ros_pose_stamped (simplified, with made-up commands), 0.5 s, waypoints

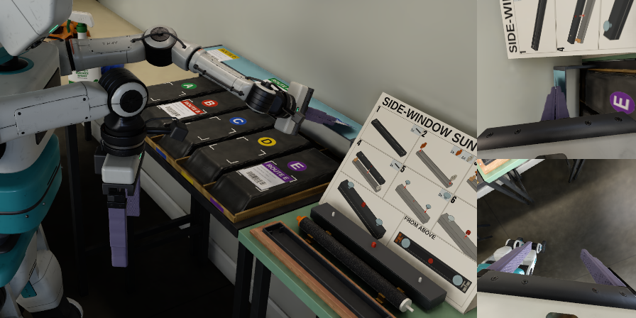R 365 -353 1151, 0 0 -100, 0 -100 0, 128. L 812 303 1070, 78 47 -41, -28 -32 -90, 0. Base. Camera 509 -1173 1780, 4 87 -50, 100 0 7
right_pose: {position: {x: 0.3653, y: -0.3526, z: 1.1510}, orientation: {x: -1.000, y: 0.000, z: 0.000, w: 0.001}}
right_gripper: {position: 0.1280}
left_pose: {position: {x: 0.8118, y: 0.3032, z: 1.0698}, orientation: {x: -0.756, y: 0.365, z: -0.297, w: 0.455}}
left_gripper: {position: 0.0000}
base: {forward: 0.0000, left: 0.0000, turn_left: 0.000}

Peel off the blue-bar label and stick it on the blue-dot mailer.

right_pose: {position: {x: 0.3656, y: -0.3524, z: 1.1510}, orientation: {x: -1.000, y: 0.000, z: 0.000, w: 0.001}}
left_pose: {position: {x: 0.7143, y: 0.3202, z: 1.1161}, orientation: {x: -0.783, y: 0.398, z: -0.246, w: 0.411}}
